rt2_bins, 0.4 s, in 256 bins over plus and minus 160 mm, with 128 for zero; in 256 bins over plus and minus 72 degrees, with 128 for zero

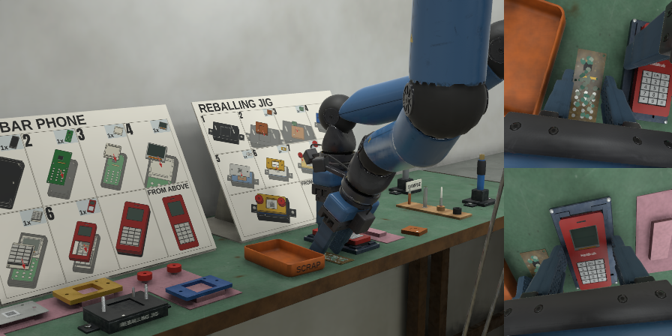R 515 -6 28, 0 -1 -100, 12 -99 1, 60. L 462 68 18, 53 6 -85, 12 -99 0, 38. Base. Camera -501 931 406, 80 -58 -18, -59 -81 0

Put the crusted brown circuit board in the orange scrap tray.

0 128 125 144 128 127 128 91 128 129 142 128 128 128 181 128 128 128
